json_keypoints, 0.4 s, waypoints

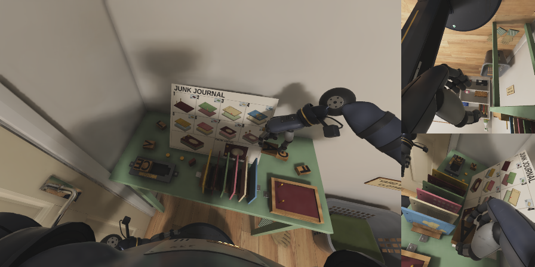R 432 -214 187, -21 0 -98, 26 96 -6, 29, tips 15 16 124, 15 76 125, 6 45 62, -10 42 56, -22 42 51. L 144 88 -29, 41 -91 5, 44 25 86, 50, tips 15 -14 124, 21 -79 125, 4 -79 125, -12 -80 122, -27 -82 109. Base. Head 5 54. Camera 123 6 664, 58 5 -81, 9 -100 0
{"right": {"points": [456.9, -214.3, 304.7, 425.5, -238.2, 188.7, 438.4, -190.4, 185.9], "thumb": [15.3, 15.9, 124.4], "index": [14.7, 76.0, 125.2], "middle": [6.3, 44.7, 62.4], "ring": [-9.9, 42.2, 56.4], "little": [-22.0, 41.8, 51.3]}, "left": {"points": [93.8, 196.8, -34.8, 158.7, 96.4, 1.5, 128.3, 79.1, -58.8], "thumb": [15.1, -14.3, 124.5], "index": [21.0, -79.1, 125.5], "middle": [4.1, -79.0, 125.4], "ring": [-12.4, -80.2, 121.6], "little": [-27.5, -82.0, 109.2]}, "base": [0.0, 0.0, 0.000], "head": [0.088, 0.944]}

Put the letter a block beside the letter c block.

{"right": {"points": [456.4, -212.3, 304.7, 427.2, -229.4, 188.3, 435.9, -196.4, 186.3], "thumb": [16.4, 34.1, 121.3], "index": [16.7, 58.3, 122.0], "middle": [6.3, 44.7, 62.3], "ring": [-10.0, 41.5, 56.7], "little": [-21.4, 41.0, 52.0]}, "left": {"points": [93.7, 197.0, -34.9, 158.7, 96.7, 1.6, 128.1, 79.3, -59.0], "thumb": [15.2, -13.8, 124.5], "index": [21.0, -79.1, 125.6], "middle": [4.1, -78.5, 124.9], "ring": [-12.5, -80.2, 121.6], "little": [-27.3, -82.4, 109.1]}, "base": [0.0, 0.0, 0.122], "head": [0.087, 0.943]}
